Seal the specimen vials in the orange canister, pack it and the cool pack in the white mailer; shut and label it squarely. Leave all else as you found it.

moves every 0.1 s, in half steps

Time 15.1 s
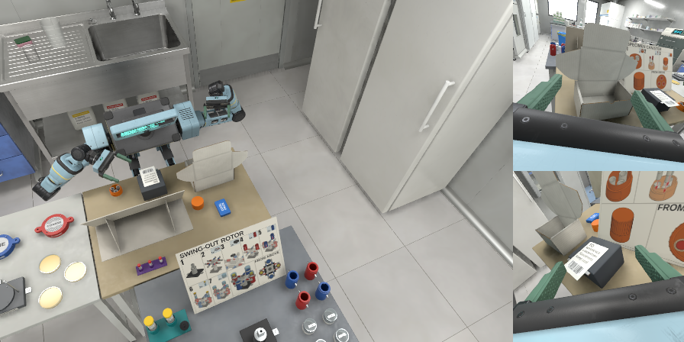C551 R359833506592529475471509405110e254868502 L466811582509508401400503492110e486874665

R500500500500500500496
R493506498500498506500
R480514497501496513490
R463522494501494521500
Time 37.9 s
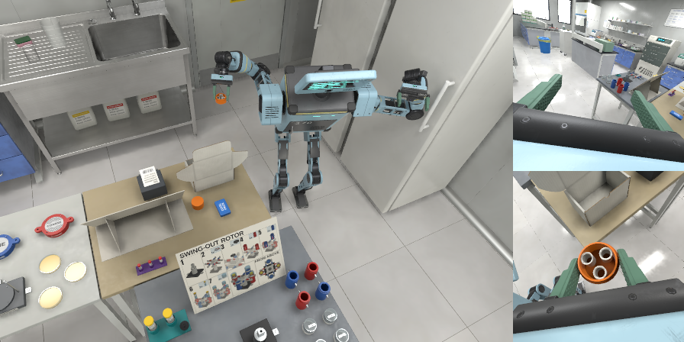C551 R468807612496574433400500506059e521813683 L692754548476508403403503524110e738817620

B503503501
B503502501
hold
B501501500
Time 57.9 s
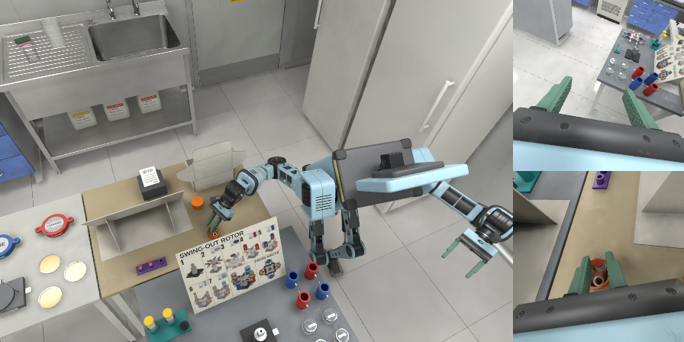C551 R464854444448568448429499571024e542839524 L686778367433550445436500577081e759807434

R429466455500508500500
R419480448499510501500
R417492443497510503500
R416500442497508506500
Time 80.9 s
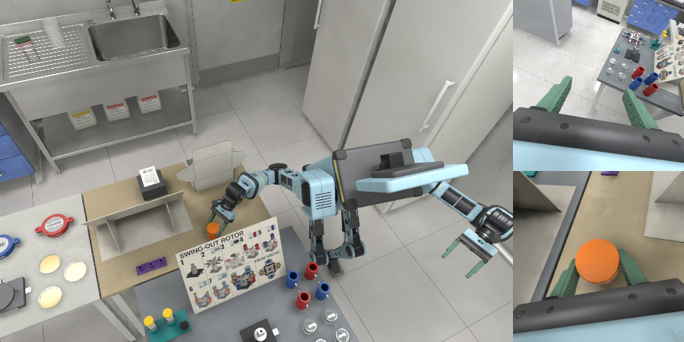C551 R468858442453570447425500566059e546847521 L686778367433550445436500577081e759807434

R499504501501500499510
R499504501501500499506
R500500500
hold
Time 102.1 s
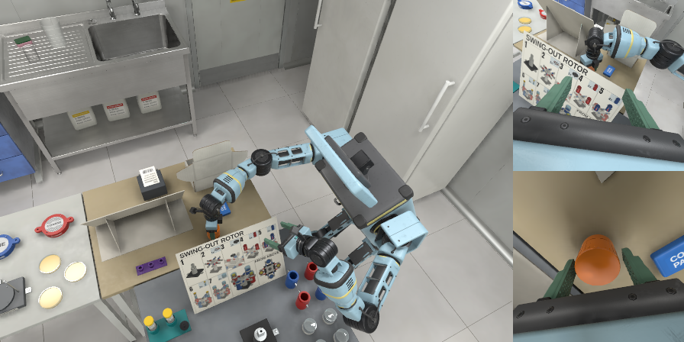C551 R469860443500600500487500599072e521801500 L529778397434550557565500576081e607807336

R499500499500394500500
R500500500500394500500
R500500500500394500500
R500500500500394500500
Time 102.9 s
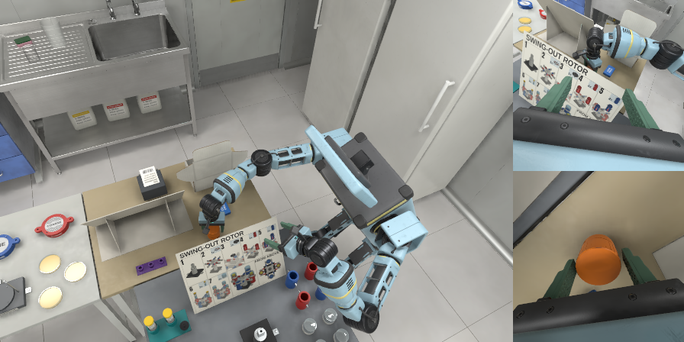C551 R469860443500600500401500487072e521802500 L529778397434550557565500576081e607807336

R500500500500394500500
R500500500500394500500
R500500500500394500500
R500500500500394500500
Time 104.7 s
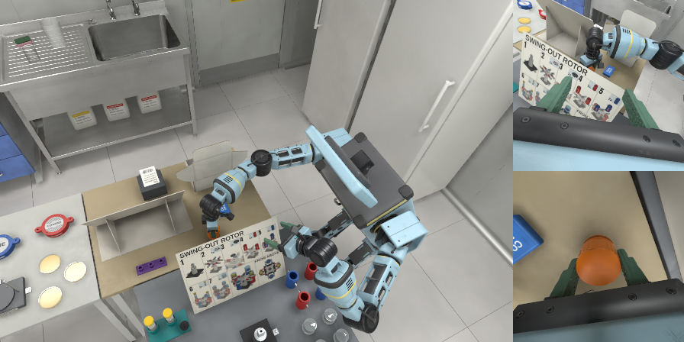C551 R469858443500600500512500401059e521801500 L529778399435550558567500575081e606807337

R515418510489494497500e491456545 L462514576499520499500
R529406519480488494500 L450514590499524499500
R538400522476484493500 L442514592497524500500
R542400523473484492500 L438516591499524501500
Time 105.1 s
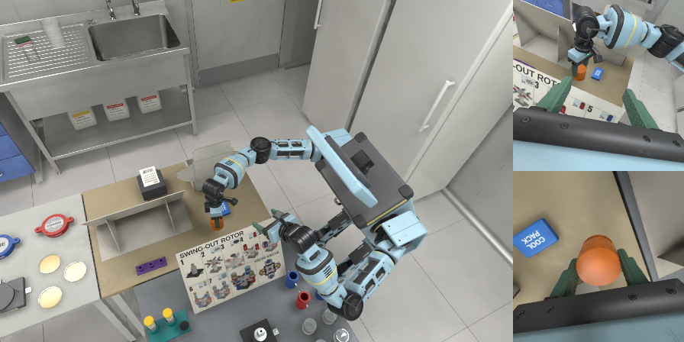C551 R473842446503600491518490402059e519793514 L520780414445551566577500564081e593806348

R542398523473484492500 L438522588500522500500
R543398525473484492500 L441530585500520500500
R545396523473482492500 L445538587499518499500
R543398525475482491500 L450544584499514499500
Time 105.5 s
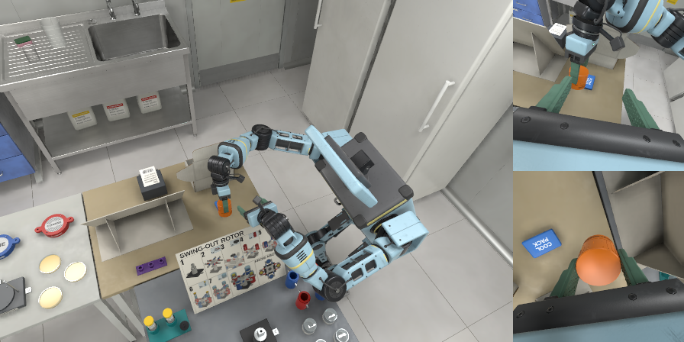C551 R484818452511595470530468410059e520788529 L505787436458552574587500549081e581806364

R543400525475482491500 L459538570500512500500
R542402523475484491500e512480541 L468530550500508500500
R535416519477486494500e509478530 L484516527500504500500
R528436515483490494500
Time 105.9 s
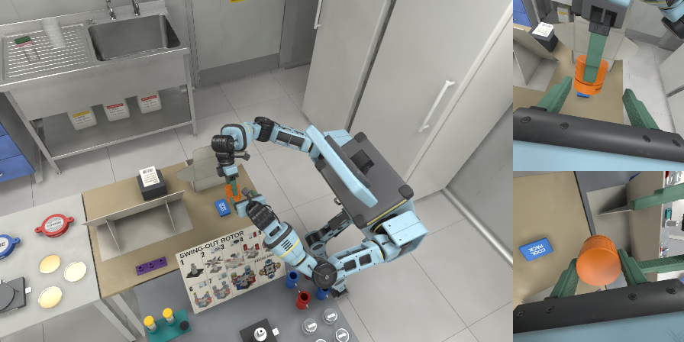C551 R492798457520587455538451421059e522783537 L499794447464553577590500543081e576806374

R515466507492494497500 L499500499
R504488501
hold
R500500500499500499500
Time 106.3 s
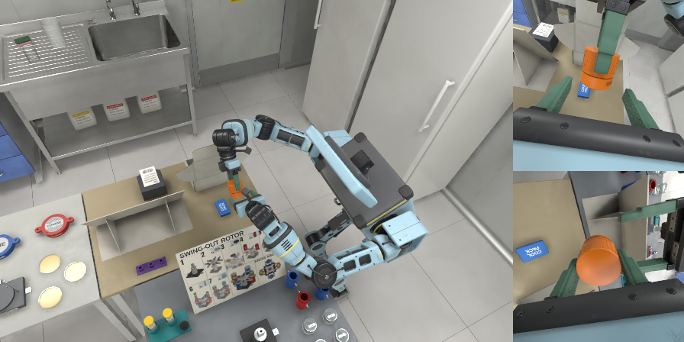C551 R494793458523585453539448424059e522783538 L499794447463553577590500543081e576806374

R500500500
hold
hold
L491514511
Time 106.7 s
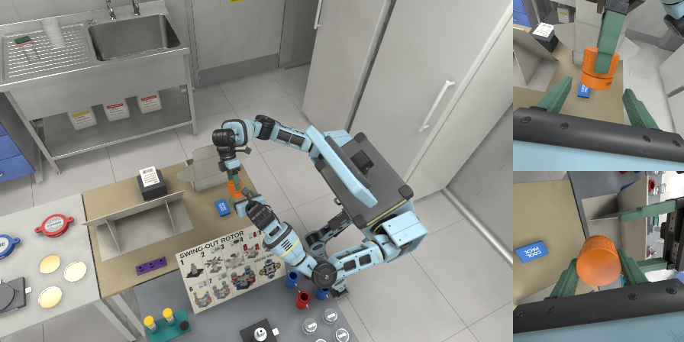C551 R494793458523585452539447425059e522783538 L499794447463553577590500543081e576806374

L483526525
L480532536501500499500
L481528535
L482524534
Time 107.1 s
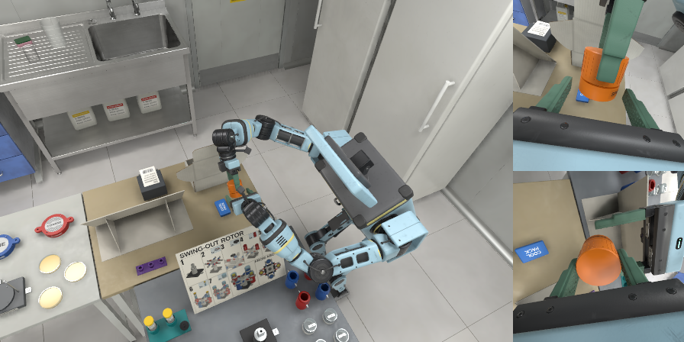C551 R494793458523585452539447425059e522783538 L494801454464553577590499543081e574808379

L485520531
L491514520
L497506508
hold
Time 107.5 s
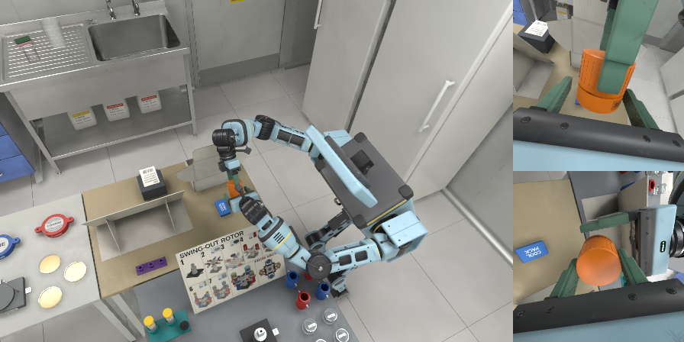C551 R494793458523585452539447425059e522783538 L493803458464553577590500543081e573809383

L500498500500500500465
hold
hold
hold
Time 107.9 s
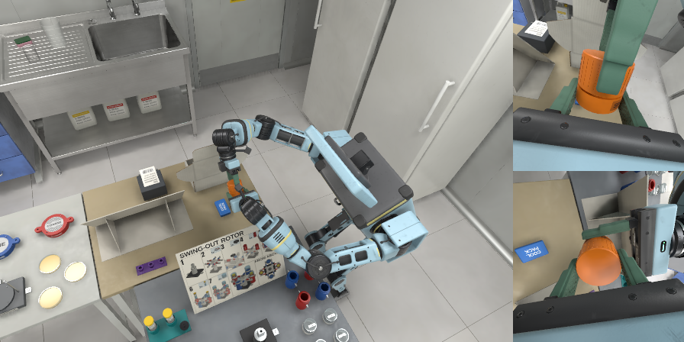C551 R494793458523585452539447425059e522783538 L493803458464553577590499543058e573808383

hold
hold
R500500500510536479500
R500500500521572458500
R500500500523586449500
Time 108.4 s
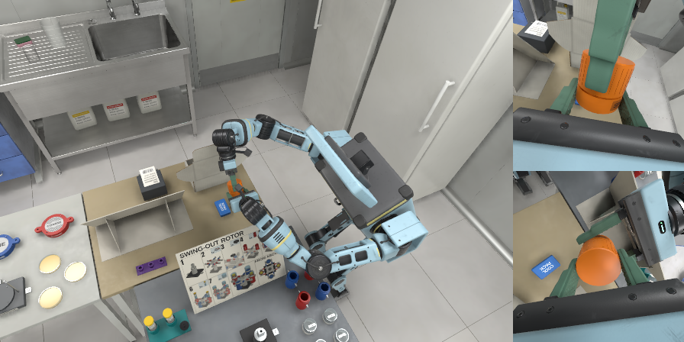C551 R494793458523585453501451413059e522782539 L493803458464552577590499543058e573808383

R500500500523588449500
R501500501523588449500e507484510
R501498501523588449500
R501498501523588449500
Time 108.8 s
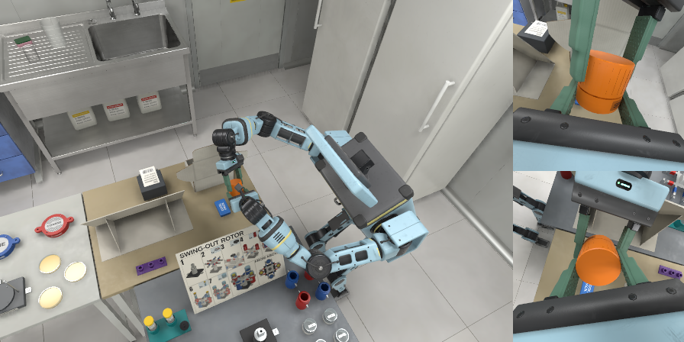C551 R494793458523585452432479429059e524779540 L493803458464553577590499543058e573808383

R500500500523588449500
R500500500523588449500e507482504
R500498500523588449500
R501498501523588449500 L501500499
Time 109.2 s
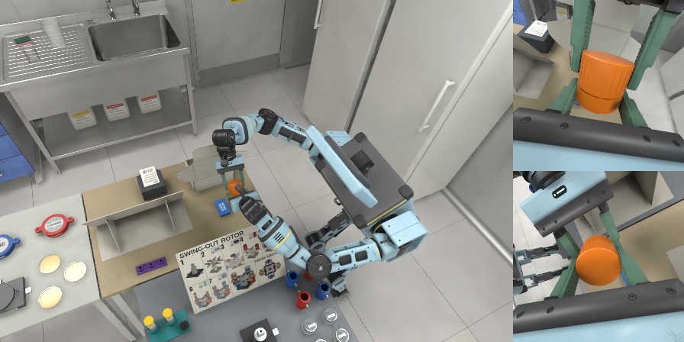C551 R494793458523585452403519487059e525776541 L493803458464553577590499543058e573808383

R501498501523588449500
R500498500523588449500e508480503
R500498500523588449500
R500498500522586451500
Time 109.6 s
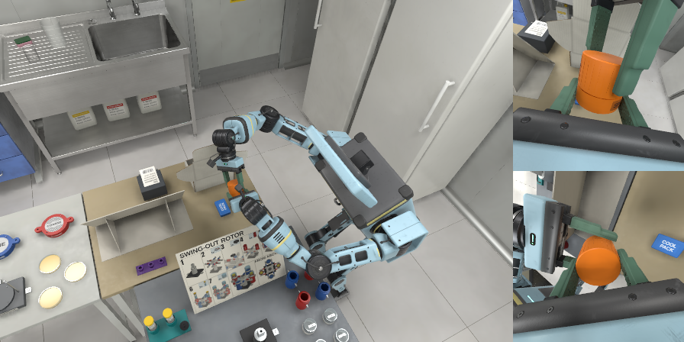C551 R494793457523585453429548551059e526772541 L493803458464553577590499543058e573808383

R500498503523588449500
R500498503523588449500
R499498501523588449500e510478502
R500496500523588449500
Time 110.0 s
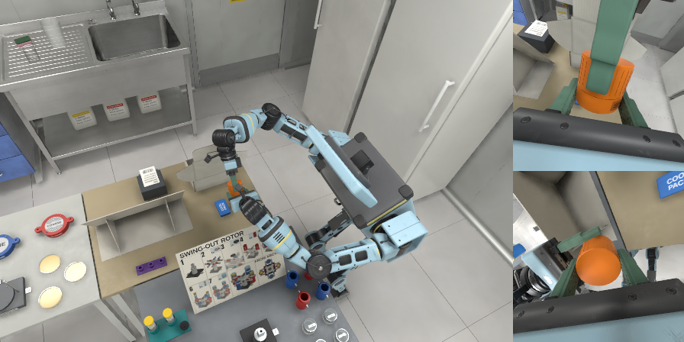C551 R494793458523585453495550587059e528769542 L493803458464553577590499543058e573808383

R500496500523588449500
R500498500523588449500
R499498501523588449500
R500498503523588449500e513474499
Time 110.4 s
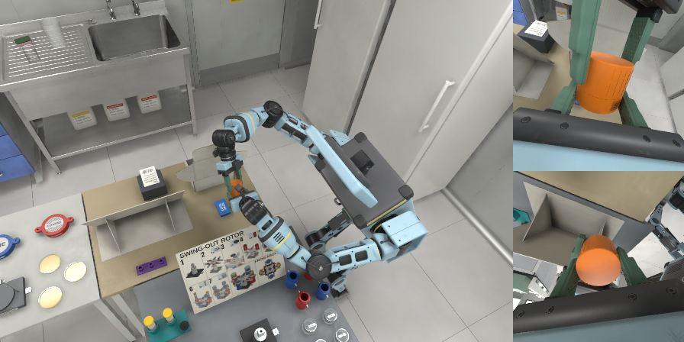C551 R494794457523585453564523573059e529765541 L493803458464553577590499543058e573808383

R500496503523590449500
R499496501523590449500e506490500
R497498500522590451500
R497498500515560466500
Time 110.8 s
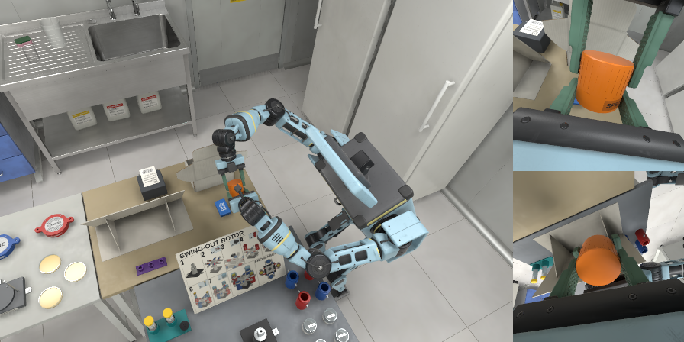C551 R494793458523585453596488526059e531762541 L493803458467552578591497540059e573808384

hold
R499498501503510494500
hold
L496500499499494504517
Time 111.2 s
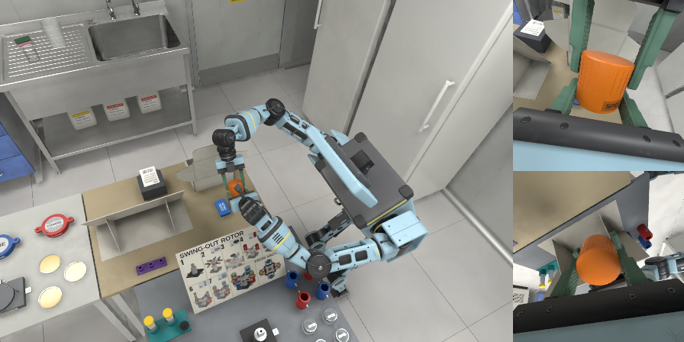C551 R494793457523585453597486522059e531761541 L493803458466552578591498541059e573808383

hold
L499500499
hold
L500498497
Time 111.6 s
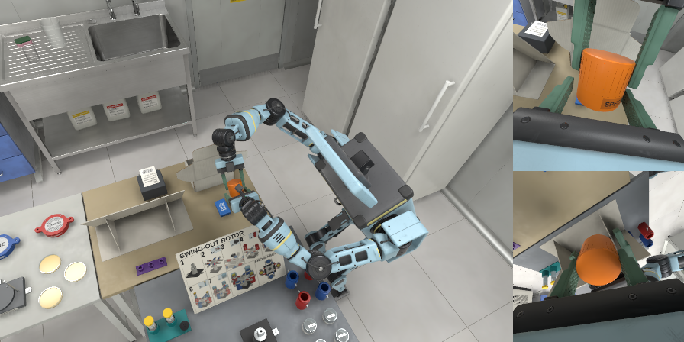C551 R494793458523585453597484519059e531761541 L493803458463552577590500543076e573809383

L507488485
L516478468
L526466444500498500500
R504502501 L537458426500496500497
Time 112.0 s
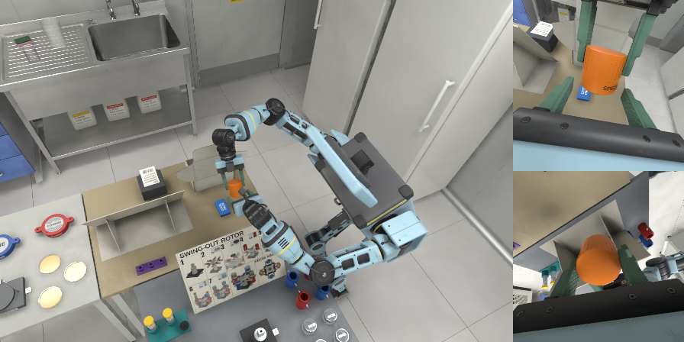C551 R494793458523585453597484519059e531761541 L497797449462552576590500544076e575808377

R517512514500498503500e500518528 L542460414499488499500
R535522530497494506500e500538555 L545468412497482497500e537502428
R551534550497490508500e507552579 L548474412497480497500
R565540562496486510500e517554589 L550476410499478499496
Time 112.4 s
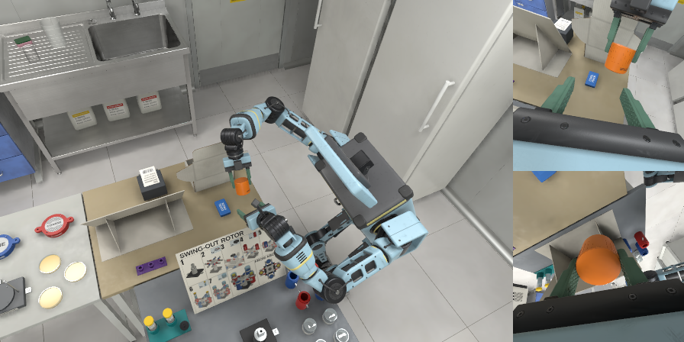C551 R502799466521585453596490524059e532768552 L507790430453554570583499556069e583808361

R571544565497484511500e527554591 L548476409499478499500
R572546566498486510500e533556585 L548476409497478497497
R571546568498486510500e540556581 L550476407497478497500
R570546569498484510500 L548476409497478497500
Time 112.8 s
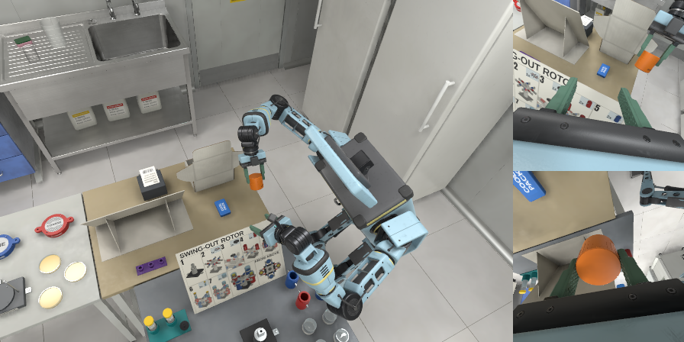C551 R518809480519586453594498535059e539780571 L518785410442555560572499570066e594807347

R567544575500484511500 L548476409499478499500
R559542579500484511500 L548476409499478499495
R551538587501484513500 L548476409497476497500
R539534595505484514500 L547476413497478497500
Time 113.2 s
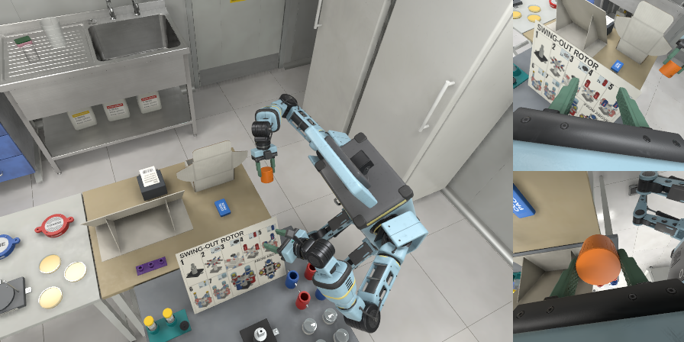C551 R530817498516588454589508545059e552791587 L528780390433556549559500581061e607805336

R522526604510486516500 L541480427499482499500
R507518608511486514500 L529486444499486499500
R487510610514488514500 L515494469
R473502610517490514500
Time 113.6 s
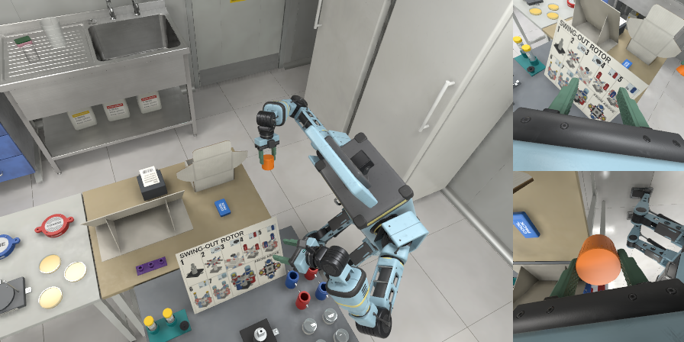C551 R530821521509593463583514554059e567800596 L534777380430557543552500586061e616803331

R459496607517492514500
R449492602517492514500
R439492595520490514500
R429494588521490513500
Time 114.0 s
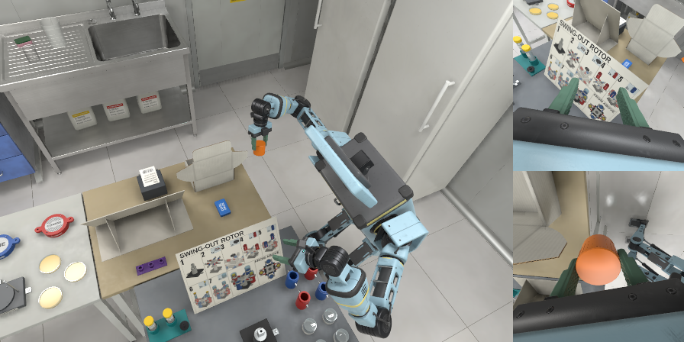C551 R518820542501597475577515561059e572802598 L534777380430557543552500585061e616803331

R414500572520488512500
R404508554520486509500
R398516527518484507500
R394524500515484505500
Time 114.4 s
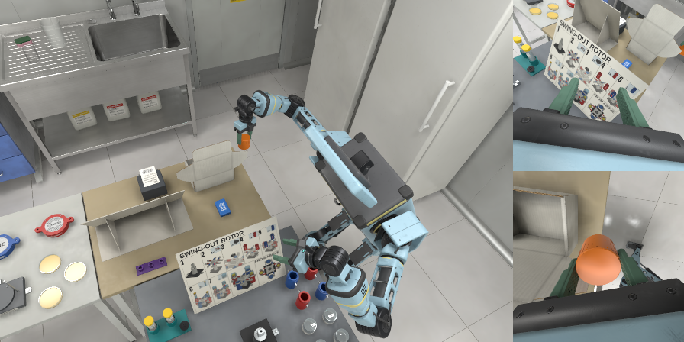C551 R498822551497599488570511571059e563798595 L534777380430557543552500585061e616803331

R397528477514484500500
R400530463513486499500
R403532457511486500500e419476434
R406532457510486499500e426478429
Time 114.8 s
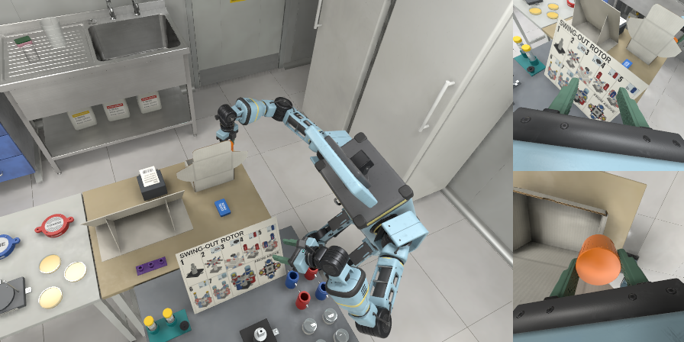C551 R480828545499600495563504578059e546793583 L533777380430557543552500585061e616803331

R423524463507488499500e436486434
R441518471507490499500e456490446
R466510482
R487502493
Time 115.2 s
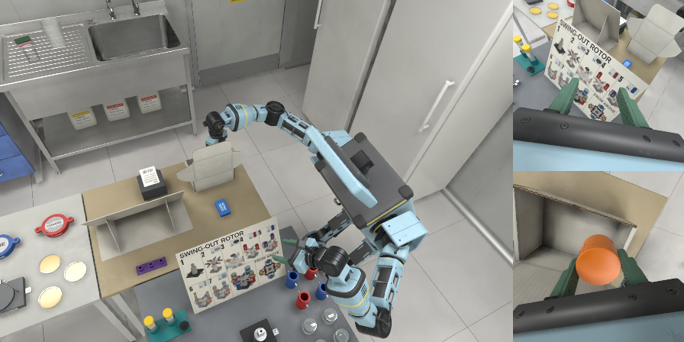C551 R468832539501600500557500582059e536790571 L533777380430557543552500585061e616803331

hold
hold
R496520499
R493544498
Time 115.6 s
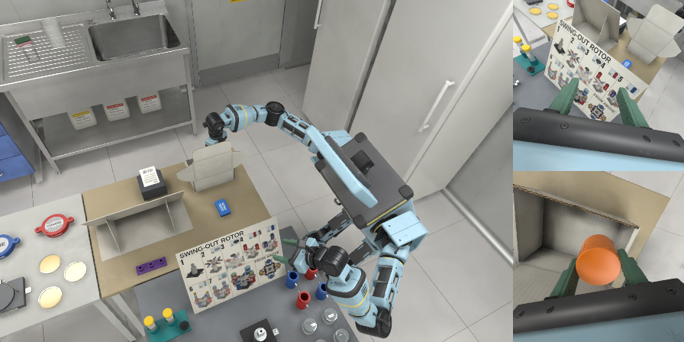C551 R467835539500600500557500582059e536791571 L534777380430557543552500585061e616803331

R494566500
R497578500
R500580500
R500572500
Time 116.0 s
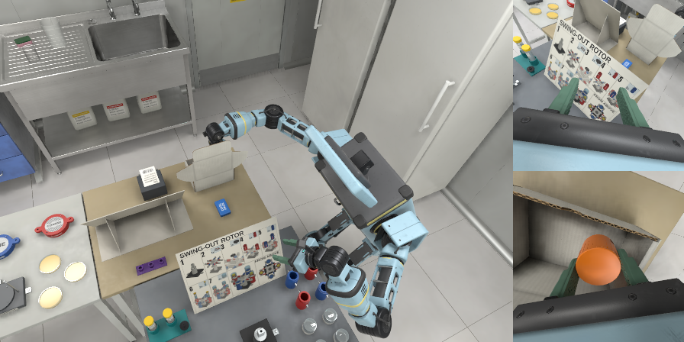C551 R467851539501600500557500582059e536796572 L533777380430557543552500585061e616803331

R500552500
R500534500
R500524500
R500520500
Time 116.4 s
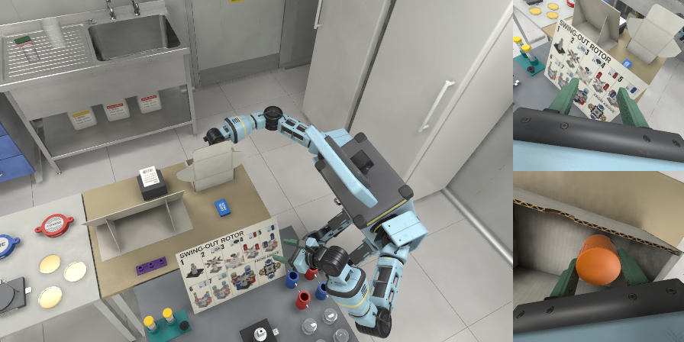C551 R467859539500600500557500582059e536799572 L534777380430557543552500585061e616803331

R500512500
R500504500
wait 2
R500502500500502500513
hold
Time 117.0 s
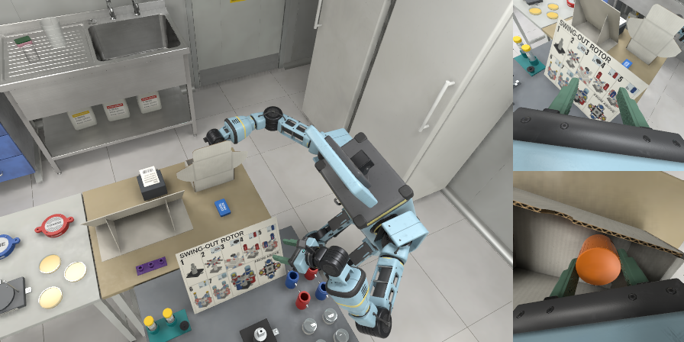C551 R467860539501600500557500582063e536799572 L534777380430557543552500585061e616803331

hold
hold
R500488500
R500468500
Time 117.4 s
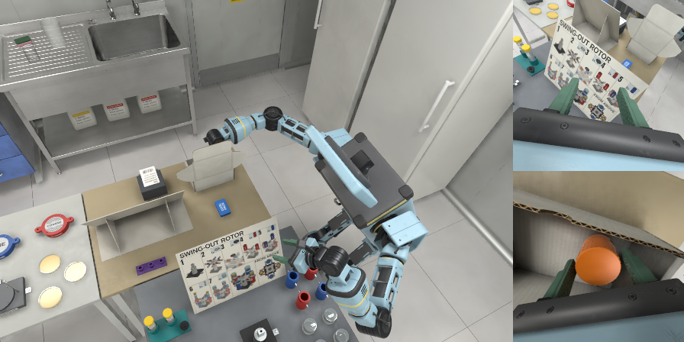C551 R467859539501600500558500582072e536799572 L534777380430557543552500585061e616803331

R500440500500498500500
R500414500
R496398504501492501500e499462496 Le500498500
R493394510500482503500
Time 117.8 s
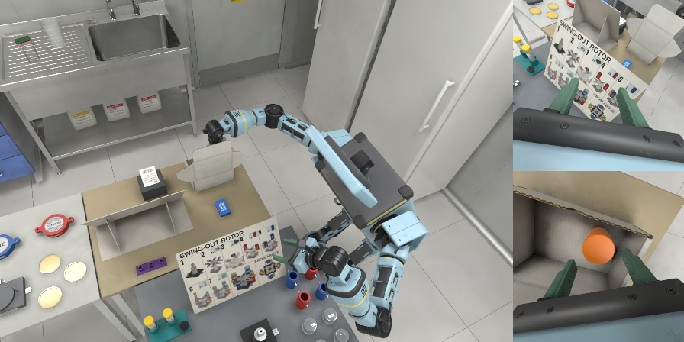C551 R466845539500600500556500583072e536794571 L533777380430557543552500585061e616803331

R490394515500472503500
R488394520500466503500
R487396521501464504503
R487396521501462504500
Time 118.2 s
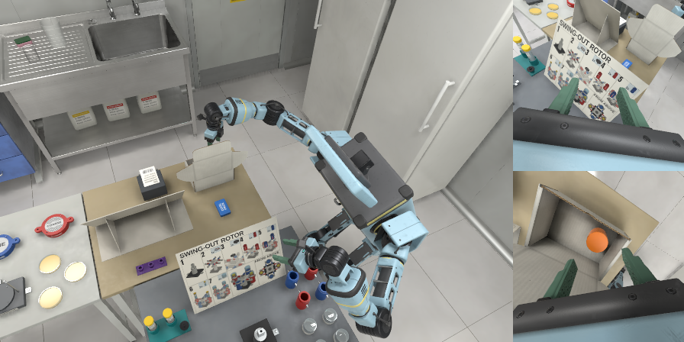C551 R463819543497600499534502594075e535786568 L533777380430557543552500585061e616803331

R488400517501462504500
R490406507500462503500
R493414493501464501500
R498422480503464500500
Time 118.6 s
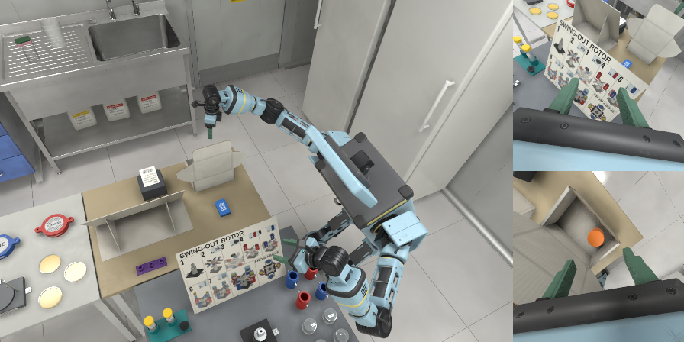C551 R462801545496600498510502599075e532777560 L534777380430557543552500585061e616803331

R501432466504462499500e492448446
R504442455504462499500e497444448
R507452441504464496500e501448443
R511460428506464494500e500452439
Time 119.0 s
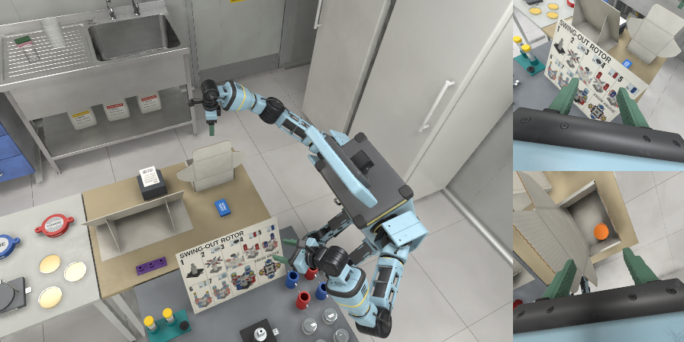C551 R462786535498600500479499598075e531766548 L534777380430557543552500585061e616803331

R514470414507464493500e500460436
R519480404506464492500e500466436
R521492401507464490500e501474441
R524502404507466490500e501484449
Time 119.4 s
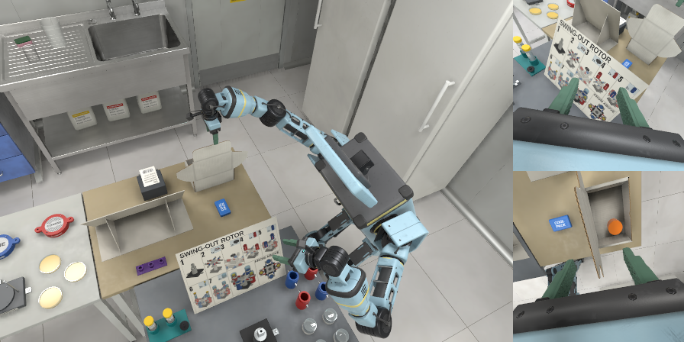C551 R466781515503600506453497588075e531758535 L534777380430557543552500585061e616803331

R527512410506466492500e499490465
R531522417507464493500
R534532426507464493500
R536542434504464493500
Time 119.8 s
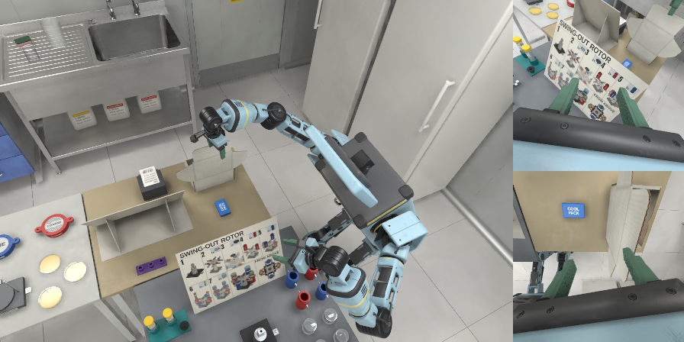C551 R472785499506599512434495575075e531757529 L534777380430557543552500585061e616803331

R538552441504464493500
R540560450506464494500
R543568455506464494500
R546576461504464496500
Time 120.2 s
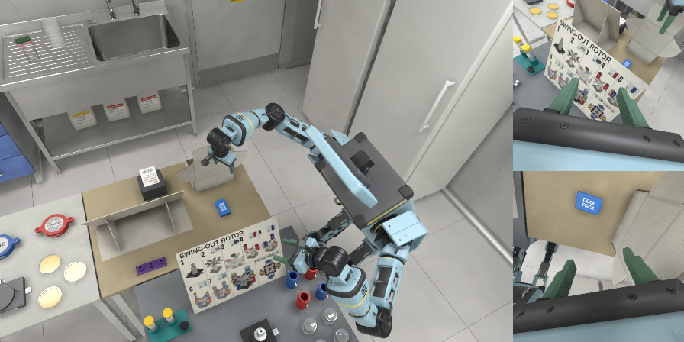C551 R482798486507598519414496551075e530760531 L534777380430557543552500585061e616803331

R544582468504464496500e494518517
R540582472503464494500e494518511
R534580475501464496500
R526576478501464496500
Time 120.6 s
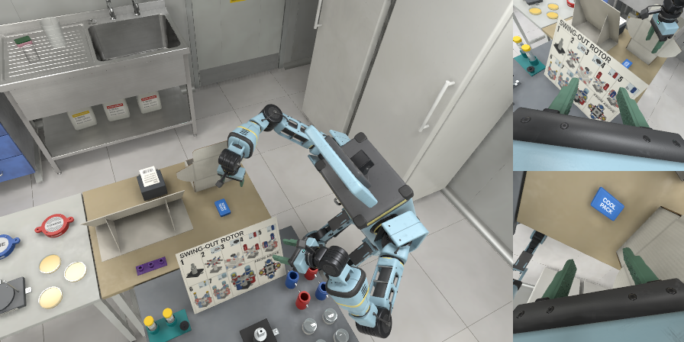C551 R491816480504597523403497526075e528764534 L534777380430557543552500585061e616803331

R517572480501462496500
R509570483500462497500
R496564487500464500500
R485560493500464500500
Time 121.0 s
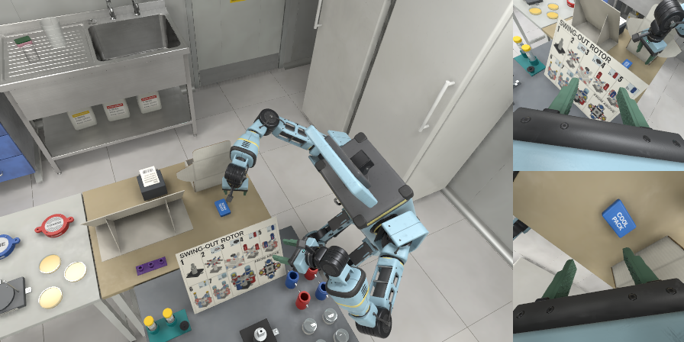C551 R493831476499597524400499498075e525771533 L534777380430557543552500585061e616803331

R475556497499462499500
R465552501497462497500e492524497
R458548502496464499500
R456544504497464500500
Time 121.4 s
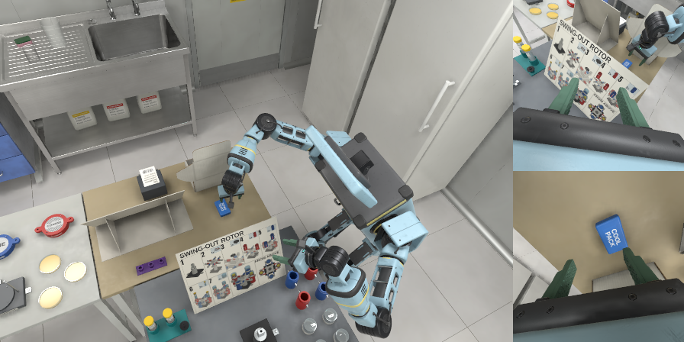C551 R486843476494597522404501471075e523776532 L534777380430557543552500585061e616803331

R459540504497468500500
R466532502497474500500
R477522502497482500500
hold
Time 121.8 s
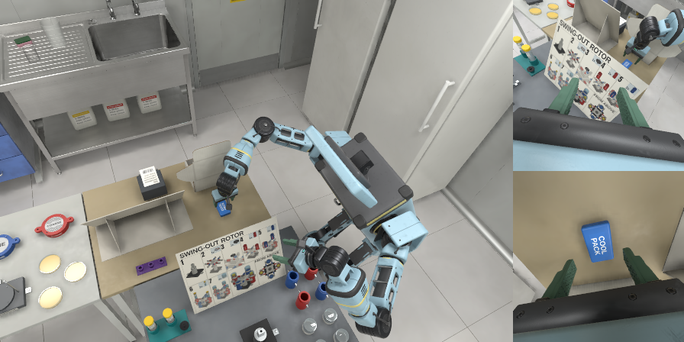C551 R479849476491598519412501453075e522781532 L533777380430557543552500585061e616803331

hold
hold
R500500500
R500504500
